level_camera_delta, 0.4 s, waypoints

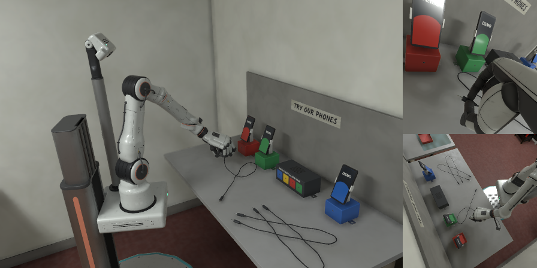R 74 842 1662, 18 98 13, 96 -14 -25, 0, tips 25 54 154, 26 78 156, 9 65 89, -14 61 79, -31 59 72. Base. Camera 1697, -3 38 92, 100 7 0

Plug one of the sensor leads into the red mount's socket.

R505503547511548499500t502519490i504482489m500500500r500500500l501500500 B500500500
